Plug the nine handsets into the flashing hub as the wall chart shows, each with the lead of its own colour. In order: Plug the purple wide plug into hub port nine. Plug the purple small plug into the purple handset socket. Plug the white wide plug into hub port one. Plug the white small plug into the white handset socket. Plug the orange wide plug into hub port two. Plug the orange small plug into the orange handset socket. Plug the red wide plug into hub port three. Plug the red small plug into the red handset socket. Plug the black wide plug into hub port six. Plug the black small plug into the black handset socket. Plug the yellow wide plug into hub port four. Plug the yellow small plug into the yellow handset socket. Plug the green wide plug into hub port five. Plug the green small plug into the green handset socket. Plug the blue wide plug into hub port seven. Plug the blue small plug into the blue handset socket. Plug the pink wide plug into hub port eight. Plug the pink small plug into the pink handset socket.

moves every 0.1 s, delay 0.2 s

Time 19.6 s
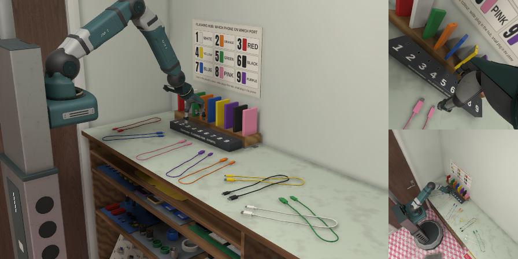C519 R501665758498600502578500562056t515498624i515595625m506543574e443539704

R511512513
R506508508
R502503503500500500500
hold
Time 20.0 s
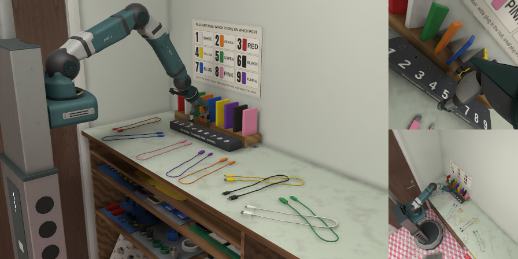C519 R506671767498600502578500563056t515498624i515595625m506543574e446549709

hold
R500506500
R501512500
R501513500
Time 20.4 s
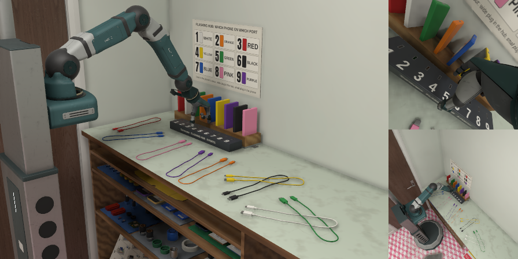C519 R506671768498600502577500563056t515498624i515595625m506543574e446550709

R501511500
R500509500
R500507500
R500504500
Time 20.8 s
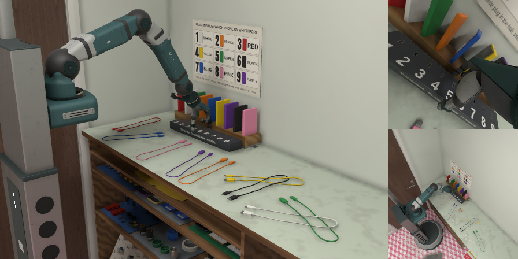C519 R507676768498600502578501563056t515498624i515595625m506543574e447554710

hold
hold
Rt500507499i500494499
Rt500508497
Rt500507495i500499500
